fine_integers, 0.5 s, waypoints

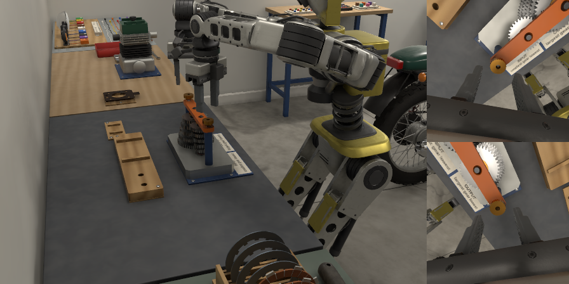R 430 -110 213, 0 0 -100, 97 -25 0, 48. L 424 105 211, 0 0 -100, -81 -59 0, 48. Base. Camera 710 1248 648, -23 -88 -42, -97 26 -1
42996,-11033,21284,24770,19288,15,4761,42444,10499,21085,-27971,14246,56,4839,0,0,0

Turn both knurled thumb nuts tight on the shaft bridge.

42946,-11090,16756,24772,19287,18,4761,42299,10618,16667,-27985,14223,38,4839,2,0,0
